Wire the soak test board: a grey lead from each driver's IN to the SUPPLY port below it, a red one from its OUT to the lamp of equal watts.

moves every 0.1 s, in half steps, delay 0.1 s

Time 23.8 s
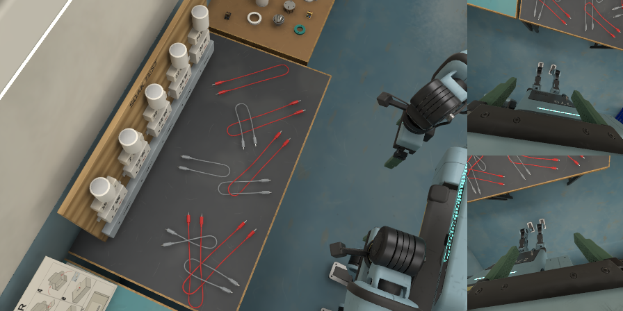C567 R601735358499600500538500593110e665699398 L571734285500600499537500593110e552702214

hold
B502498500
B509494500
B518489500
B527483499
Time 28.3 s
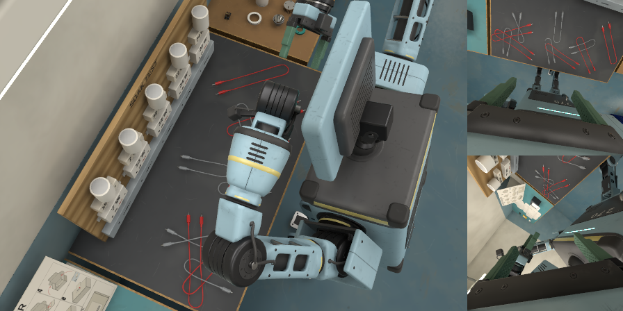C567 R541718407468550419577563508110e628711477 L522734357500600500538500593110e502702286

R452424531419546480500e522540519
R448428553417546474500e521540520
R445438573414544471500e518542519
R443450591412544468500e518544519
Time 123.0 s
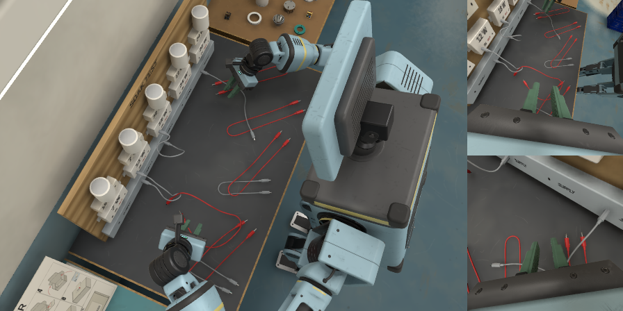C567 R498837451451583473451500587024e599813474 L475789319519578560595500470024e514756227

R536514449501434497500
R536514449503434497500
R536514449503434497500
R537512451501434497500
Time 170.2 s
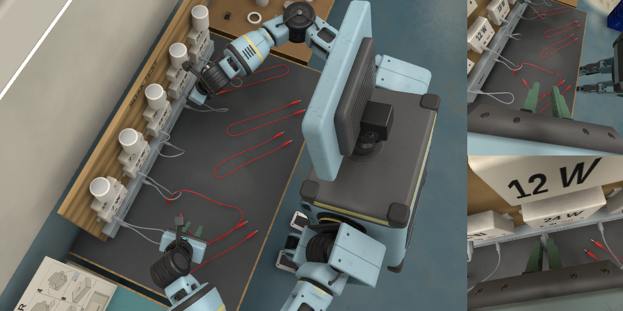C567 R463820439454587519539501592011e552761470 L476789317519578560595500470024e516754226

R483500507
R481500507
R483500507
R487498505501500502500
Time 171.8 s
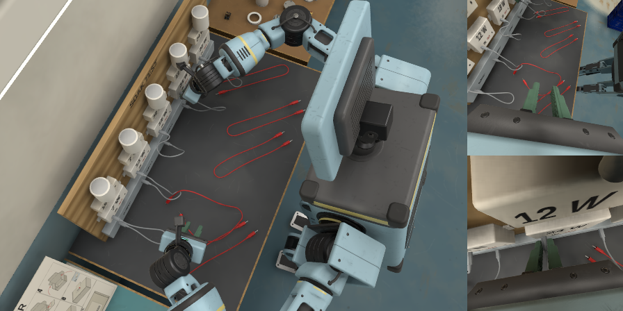C567 R458820441454586521540499591011e549762468 L476790317519578560595500470024e516754226

hold
R504498499499500498513
hold
R504498499500500500500
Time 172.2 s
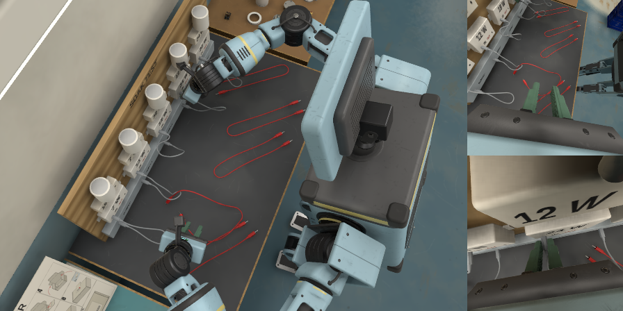C567 R458820441455587521540499591019e549762468 L476790317519578560595500470024e516754226

hold
R502500499 L498502501
R509490496 L498514505500494500500
R519474493e511478511 L495532510498488501500
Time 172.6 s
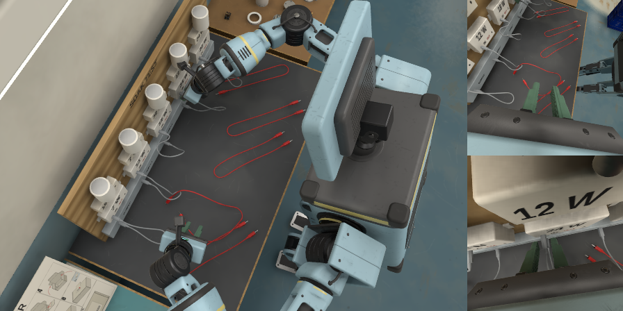C567 R459819441454586521540499591024e550762468 L476790317518578560595500470024e516754226

R538458487500498500500e521468522 L491556516496480501500
R560450488499494498500e534468532 L487576522496472500500
R576454496498484494500e555474547 L487588527494468500500
R586458512497474493500e574478557 L485592527494466500500
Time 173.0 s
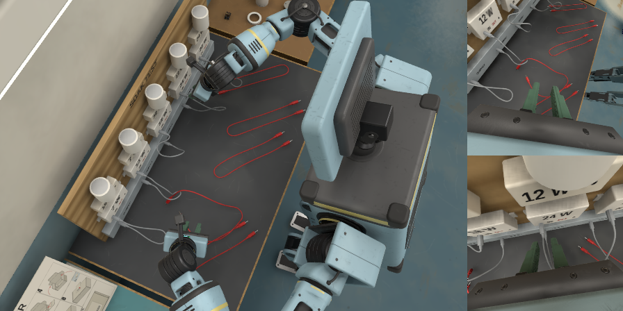C567 R469810438454587519537499593024e554756473 L474804321508580560599500487024e515756226

R595468523496464491500e588482560 L485594527494464500500
R595468529496460491500 L487592527494464500500
R596470531498458488500 L487594527494464500500
R595470534499456487500 L485594527495464498500
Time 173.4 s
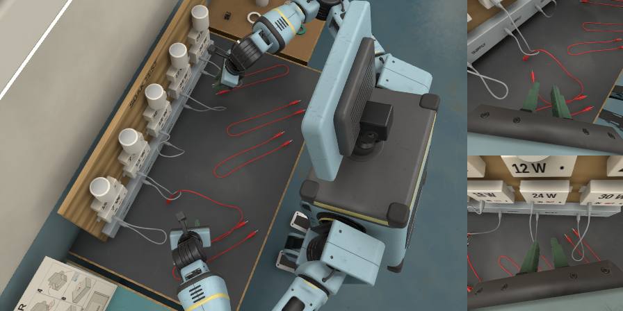C567 R489802443456589505511500599024e573752485 L471824327493583555599500513024e510758230

R595470534500456489500 L485596527495464498500e452514547
R597470533500458489500 L486594525493466498500e451520551
R597470535502458489500 L480582525495470498500e456528552
R595472536502458489500 L473570525497476497500e461532549
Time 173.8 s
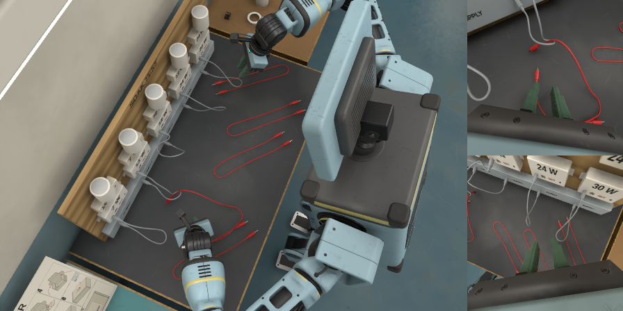C567 R510796451463593493479499598024e595751493 L468845333481586548593500538024e500761239

R592468533502458489500 L469544521497484499500e472522539
R587472531503462490500 L475522514498492501500e482510526
R566480526502472493500 L485508506
R543488516502480495500
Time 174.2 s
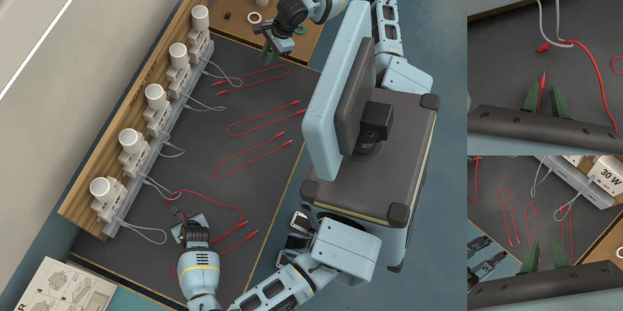C567 R530789458472595486452499588024e613752494 L462853337477587544588500547024e494766248

R520494507500490496500
hold
hold
hold
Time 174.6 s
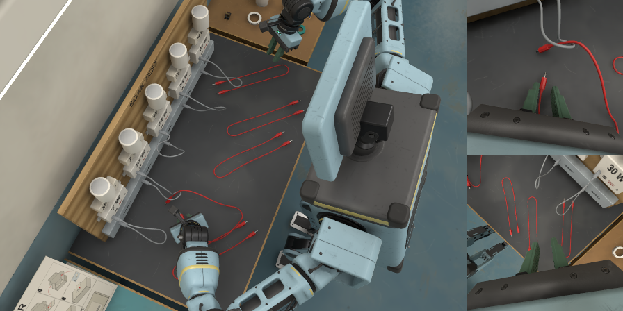C567 R533788459475595484446500584024e618752494 L462854337477587544588500547024e493766248

L495512504
L491524505
L492528507
L495524508
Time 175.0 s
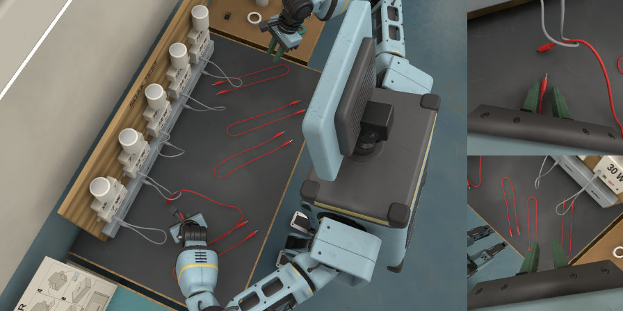C567 R534788459475596484446500584024e618752494 L461857338477587544588500547024e493768250

L498514505
hold
hold
hold
L498502501500500500476
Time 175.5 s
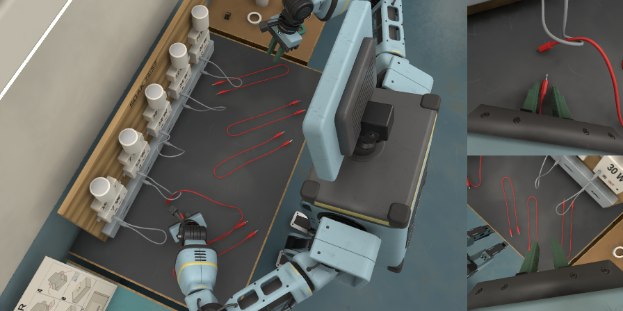C567 R534788459475596484446500584024e618752494 L460859338476586544588500547024e492769252

hold
hold
hold
hold
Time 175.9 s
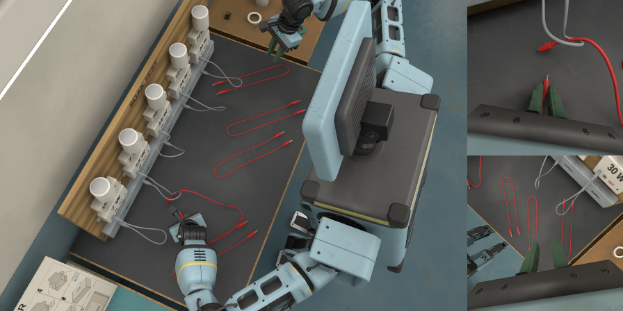C567 R534788459475596484446500584024e618752494 L460859338476586544588500547011e492769252

L506490498
L515476494
L524454491500498500500
L531438486
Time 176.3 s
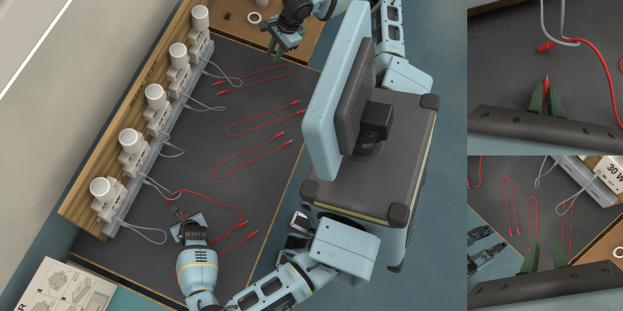C567 R533788459475596484446500584024e618752494 L462857338476586544588500547011e493768250

L522422489500496500500
L509408495500492500500e517460476
L496398500499490498500
L488394502499490498500
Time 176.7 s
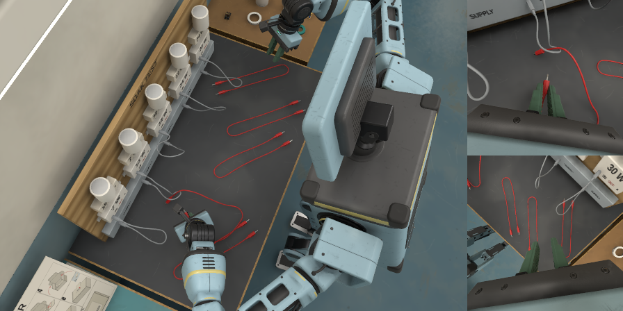C567 R534788459475596484446500584024e618752494 L466840336474586544586500550011e497762243

L487394505500492500500
L489394504500492500500
L494394507503492501500e506464498
L502394510503496503500e506464498
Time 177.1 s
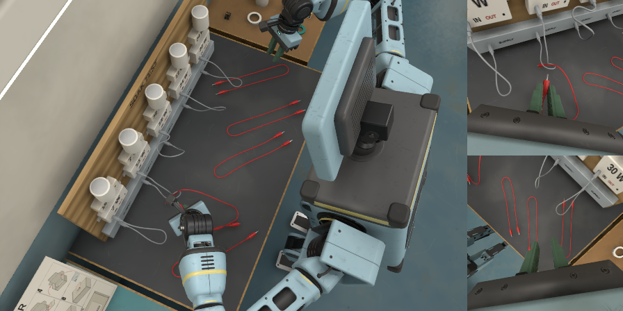C567 R533788459475596484446500584024e618752494 L463816336472586542583500556011e499754240

L510394513504500505500e507466497
L514392514506500504500
L517392515508502503500
L518398514508502503500
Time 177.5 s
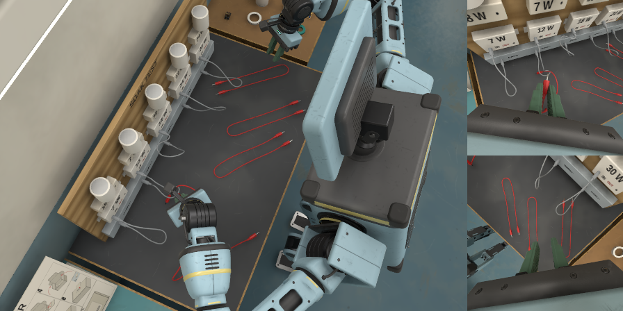C567 R533788459474595484446499584024e618751494 L465792339468584544581500558011e501746240

L518392514507502506500
L518394514507502506500e505462507
L517394515508502505500e505460509
L517392515508502503500e503460514
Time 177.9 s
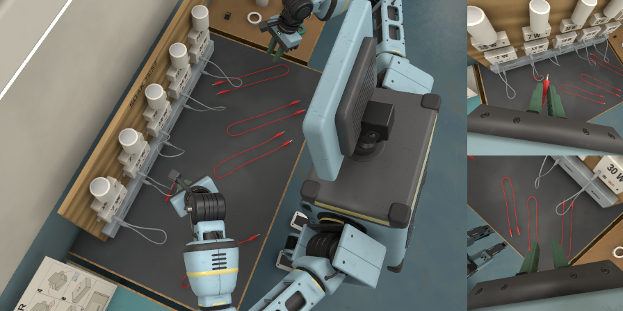C567 R533788459475596484446500584024e618752494 L468769342466580549582500557011e502740241

L518394514508502503500e502460516
L518392514507502506500e502460516
L518392514507502506500e502458521
L517396515508502503500e494468528
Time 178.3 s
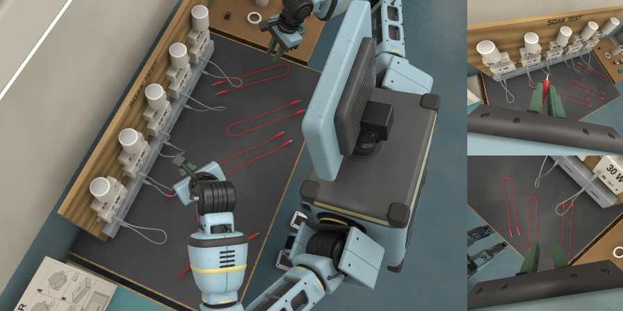C567 R533788459475595484446500584024e618752494 L472745345464576554583500556011e503731244

L517392515508502505500
L517396515508502505500e493468533
L518392514508502505500e494464539
L518394514506502504500e491466544
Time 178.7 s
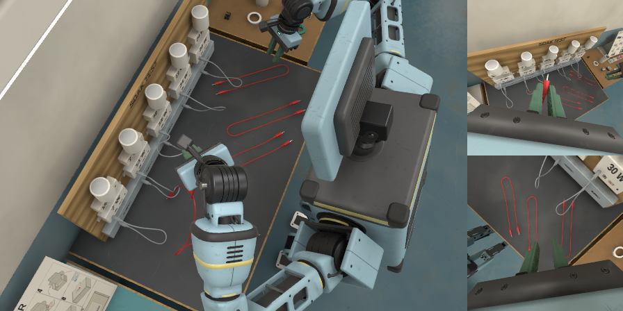C567 R533788459475596484446500584024e618752494 L476722349462571559584500555011e502723250

L518394512507502506500e493464548
L516402513508502505500
L510440509
L503480503
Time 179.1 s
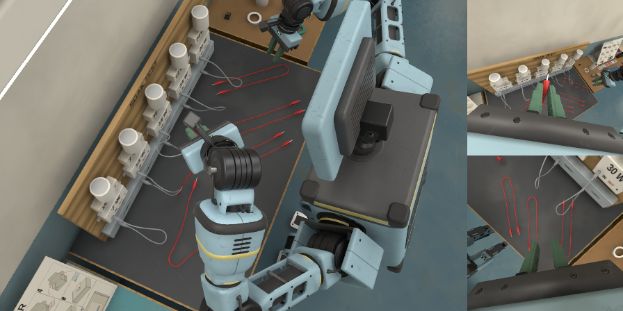C567 R533788459475596484446500584024e618752494 L480699352461567563585500553011e501715260

hold
hold
hold
hold
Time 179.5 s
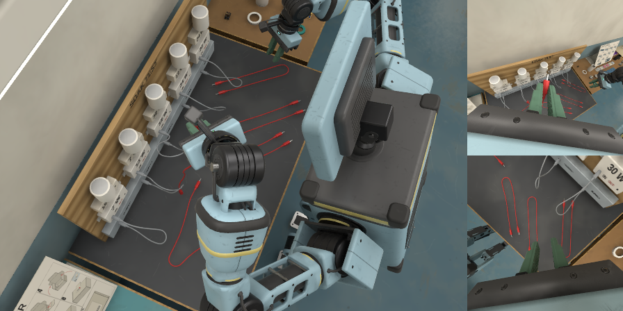C567 R533788459475596484446500584024e618752494 L480696352460566564585500553011e501714261

L503492503500498500500
L504492505501496502500e496496512
L501528502500494500500e486520501
L493574498497490497500e483538483
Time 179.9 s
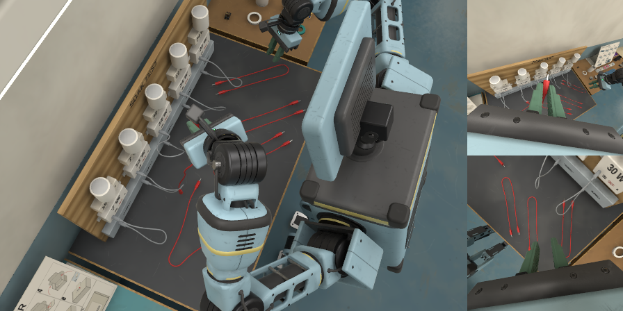C567 R533788459475596484446500584024e618752494 L480695353459566563584500554011e501713263

L488600496494490496500e487542473
L490606495494490496500e492540469
L490610495494488496500
L490608495493488494500
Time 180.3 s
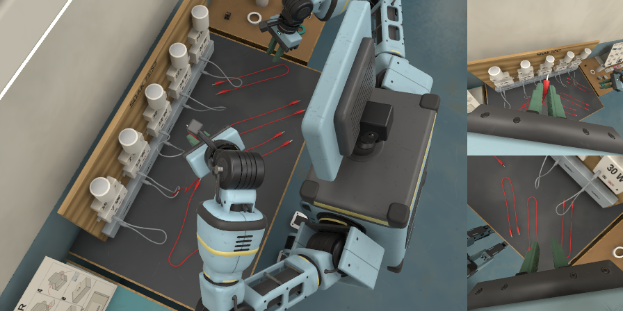C567 R533788459475596484446500584024e618752494 L479715352456569558580500561011e498722257

L484608491493488494500
L475604490493488494500
L466602485493486494500e498538477
L459600484493486492500e498536479
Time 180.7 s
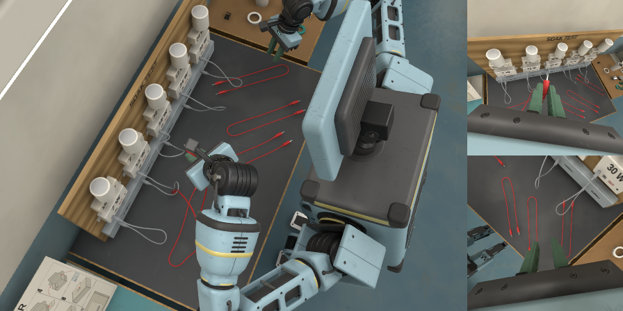C567 R533788459475596484446500584024e618752494 L475738350453573550574500568011e496731253

L457598483493484492500e496536484
L455596483495484491500
L454598481495484491500
L454596481493484494500
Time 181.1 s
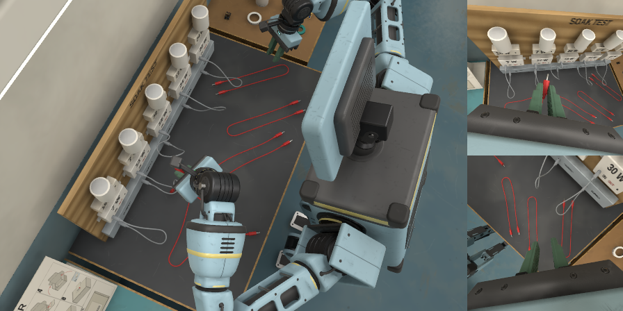C567 R534788459475596484446500584024e618752494 L466760346453578541565500576011e495739250

L454598481493484494500
L454598481495484491500e495532498
L454598481495484491500e495530498
L457598483495486493500e493530505
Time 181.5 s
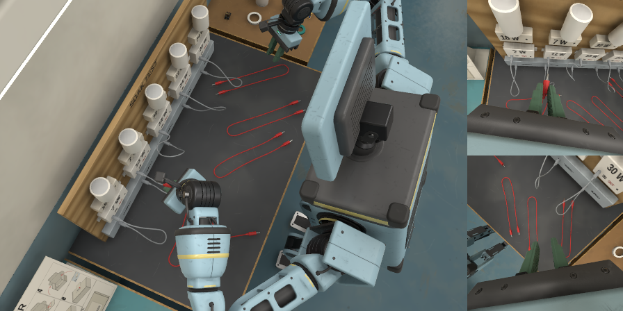C567 R534788459475596484446500584024e618752494 L456782342453582532556500583011e494748249

L454598486495486493500
L450590492497486493500
L441584504498488494500
L433576515499490498500
